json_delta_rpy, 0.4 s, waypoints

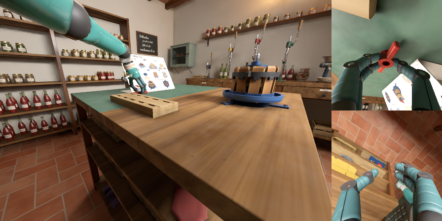R 531 -213 133, 0 -1 -100, -81 -59 1, 37, tips 0 -28 146, 12 26 146, -12 26 147. L 572 715 25, 39 7 -92, -23 97 -2, 23, tips 0 20 145, 12 -20 146, -12 -20 146. Base. Head 46 17. Camera 163 67 135, 67 68 -30, 72 -70 0

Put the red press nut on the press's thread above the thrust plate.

{"right": {"position": {"x": 0.0, "y": 0.1, "z": 0.0}, "thumb": {"thumb_x": 0.0, "thumb_y": -0.1, "thumb_z": 0.0}, "index": {"index_x": 0.0, "index_y": -0.4, "index_z": -0.1}, "middle": {"middle_x": 0.0, "middle_y": -0.5, "middle_z": -0.1}}, "left": {"position": {"x": -1.8, "y": -27.6, "z": 35.0}, "rotation": {"roll": 0.0, "pitch": 0.1, "yaw": -2.5}, "grip": 0.06, "thumb": {"thumb_x": 0.0, "thumb_y": -24.4, "thumb_z": -11.2}, "index": {"index_x": 0.0, "index_y": 18.1, "index_z": -6.5}, "middle": {"middle_x": 0.0, "middle_y": 19.4, "middle_z": -6.9}}, "base": {"forward": 0.0, "left": -0.1, "turn_left": 0.0}, "head": {"pan": -0.1, "tilt": 0.0}}
